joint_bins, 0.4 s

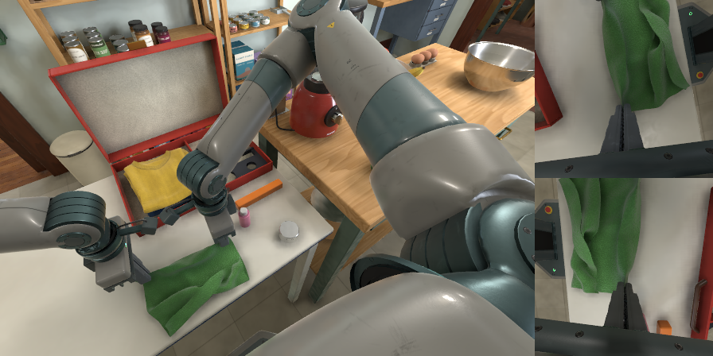R joints 100 25 -124 131 77 -62 24, 419 -104 43, 0 0 -100, 99 -12 0, 3. L joints 95 26 -117 127 78 -68 5, 440 94 44, 0 0 -100, -99 12 0, 3. Torso joints 703. Base. Camera 122 -43 624, 54 -36 -76, -55 -83 0

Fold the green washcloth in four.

151 131 139 137 156 125 117 3 149 133 138 140 152 123 132 2 128 128 128 128
